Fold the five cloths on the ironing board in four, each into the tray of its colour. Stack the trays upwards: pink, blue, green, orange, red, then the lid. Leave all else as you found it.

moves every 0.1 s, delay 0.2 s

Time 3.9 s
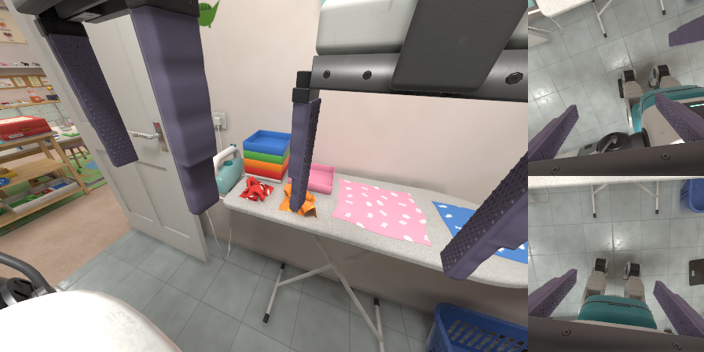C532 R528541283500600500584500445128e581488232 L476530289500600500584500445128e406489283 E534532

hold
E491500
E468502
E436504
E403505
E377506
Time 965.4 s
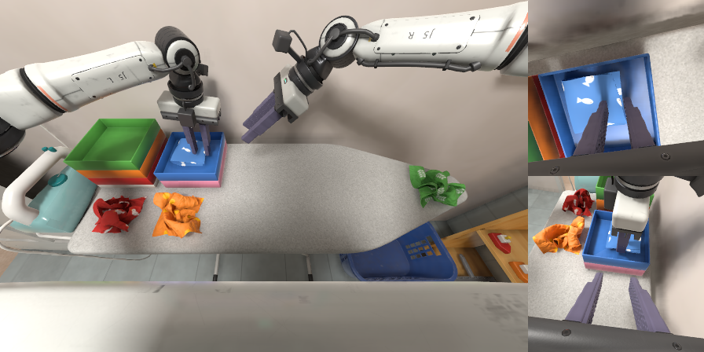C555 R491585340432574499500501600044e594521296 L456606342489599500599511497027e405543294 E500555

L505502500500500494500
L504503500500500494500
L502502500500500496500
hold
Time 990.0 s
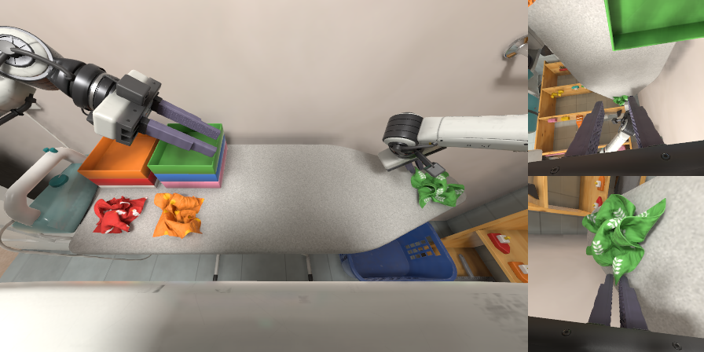C555 R624617335569571517429570496003e623534276 L478572317582558500500500600041e374549261 E500555

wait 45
R497492498
R494484496
R493478494
R493477494500501500500
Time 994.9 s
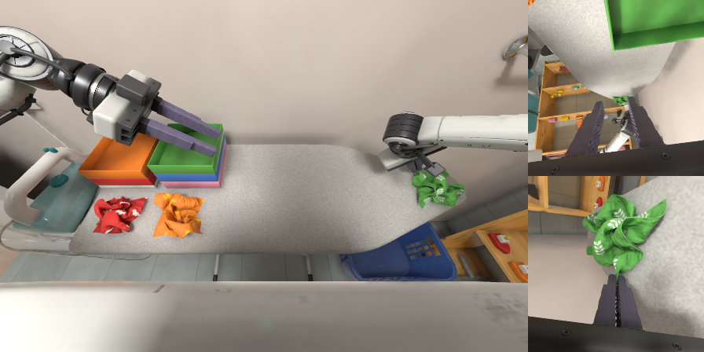C555 R623615335569571517429570496003e624532275 L478572317582558500500500600041e374549261 E500555

R493476494500506503500
R493475493501510506500
R493474493501512507500
R493475493501512507500
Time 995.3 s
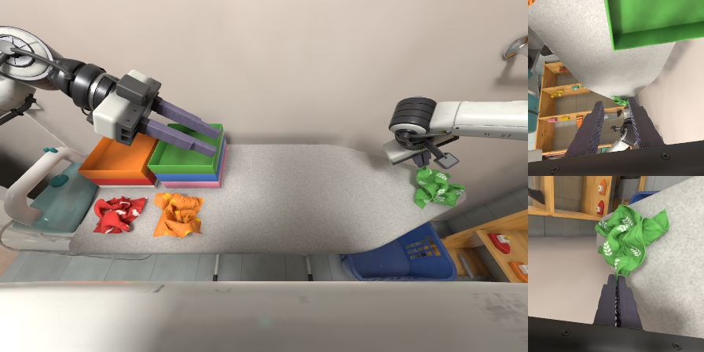C555 R619603332566574513426567502003e625529273 L478572317582558500500500600041e374549261 E500555

R494475494501512507500
R494476495501511507500e499489497
R495478496501510506500
R496481496500509505500
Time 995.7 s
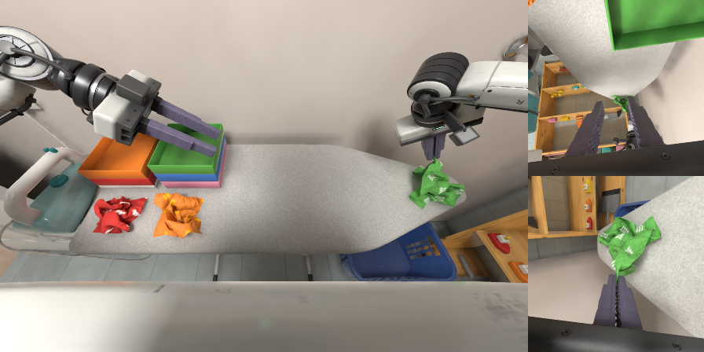C555 R616592329559581503420558517003e625524271 L478572317582558500500500600041e374549261 E500555

R498489498500506503500
R499497499500502501500
R500500500
hold
